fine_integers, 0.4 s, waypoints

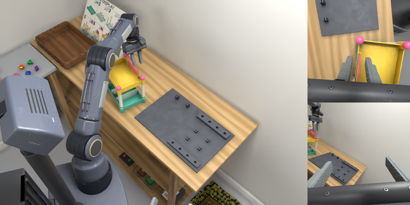R 300 -157 447, 60 80 -7, 74 -52 43, 110. L 370 630 271, 7 -24 -97, -96 -29 0, 26. Base. Camera 174 -429 1327, 16 59 -79, 97 -26 0
30029,-15719,44663,-16118,-13213,-18851,11000,37012,62995,27088,23912,-17727,3060,2574,0,0,0

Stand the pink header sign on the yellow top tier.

30043,-15691,44661,-16110,-13207,-18857,11000,42935,58090,28296,25380,-14517,4641,3974,1,3,-4
